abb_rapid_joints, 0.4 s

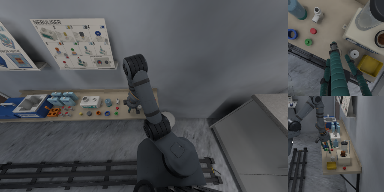R joints -41 14 39 141 -8 -22 -24, 475 273 82, 26 21 -94, 91 -37 17, 68. Torso joints 813. Camera 15 167 840, 61 -2 -79, -3 -100 0
MoveAbsJ [-40.6,14.3,38.7,140.6,-7.9,-21.6,-24.3], vmax, fine, tool0;
g_MoveTo 68.3;
Set_torso [813.4];

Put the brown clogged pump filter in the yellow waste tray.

MoveAbsJ [-28.2,3.3,25.4,141.1,-24.9,-6.6,-9.5], vmax, fine, tool0;
g_MoveTo 60.2;
